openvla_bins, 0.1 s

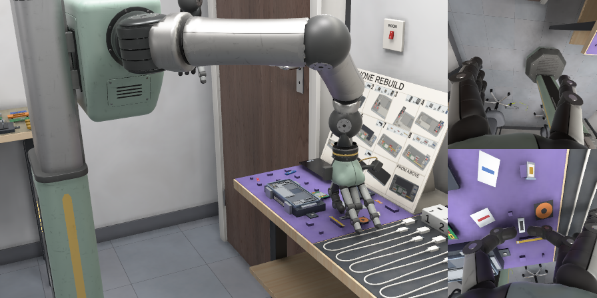R 295 161 1350, 6 96 27, 33 24 -91, 15, tips 0 -18 129, 23 103 129, 0 15 130, -23 96 135. L -95 -243 1800, 4 94 34, 40 29 -87, 126, tips 0 76 145, 23 -74 147, 0 -74 147, -23 -74 147. Base. Camera 632, -4 -94 -34

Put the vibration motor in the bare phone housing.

128 129 128 128 129 127 31 128 128 128 128 128 128 128 128 128 128 128 128 128 128 128 128 128 128 255 128 128 128 128 128 128 128 128 128 128 128 128 128 128 128
